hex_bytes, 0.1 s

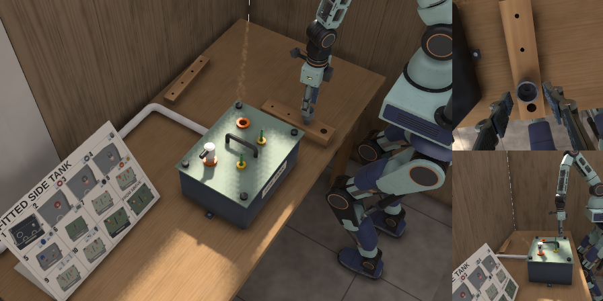R 261 1189 1156, 0 100 0, 48 0 88, 54. Base. Camera 1324, -1 78 63, 100 1 0

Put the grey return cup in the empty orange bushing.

80580085A8008008009BF800800800
